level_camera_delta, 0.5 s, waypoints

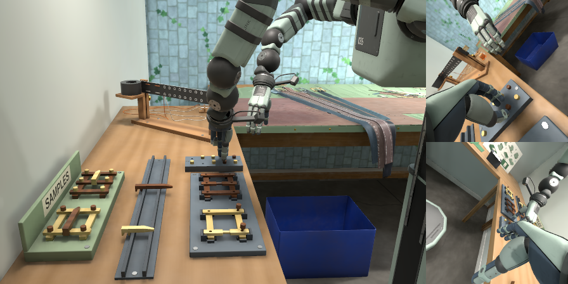R 144 331 1063, 1 100 0, -38 1 -92, 81, tips 13 -10 103, 18 89 104, 3 90 105, -11 90 102. L 29 358 906, 0 100 0, 6 0 -100, 15, tips 12 -26 104, 20 -53 105, 5 -53 105, -8 -34 56. Base. Camera 399, 0 34 94, 100 -1 0

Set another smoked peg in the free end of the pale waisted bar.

R500500500 L500515500500500500501t500500500i500499500m500500500r500500500 B500500500
